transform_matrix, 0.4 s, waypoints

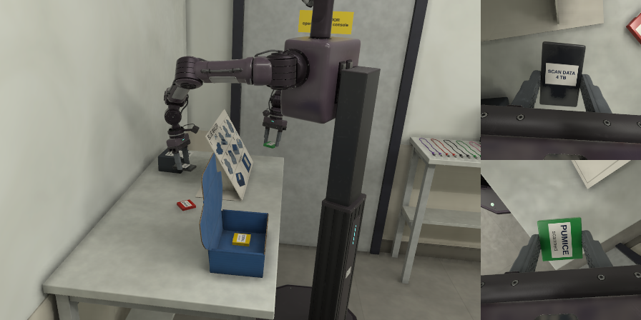R 388 -276 101, 0 21 -98, 100 -1 0, 55. L 520 208 101, -20 -5 -98, -27 96 0, 53. Base. Camera -565 1327 742, 54 -76 -37, -81 -59 3
right matrix: 0.005 1.000 0.004 0.388 0.977 -0.006 0.211 -0.276 0.211 0.003 -0.977 0.101; gripper: 0.055
left matrix: -0.942 -0.266 -0.203 0.520 -0.261 0.964 -0.052 0.208 0.209 0.004 -0.978 0.101; gripper: 0.053
base: 0.000 0.000 0.000

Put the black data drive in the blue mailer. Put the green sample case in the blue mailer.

right matrix: 0.004 1.000 0.005 0.385 0.977 -0.005 0.211 -0.274 0.211 0.004 -0.977 0.103; gripper: 0.045
left matrix: -0.718 -0.660 -0.221 0.449 -0.609 0.749 -0.260 0.316 0.337 -0.052 -0.940 0.100; gripper: 0.043
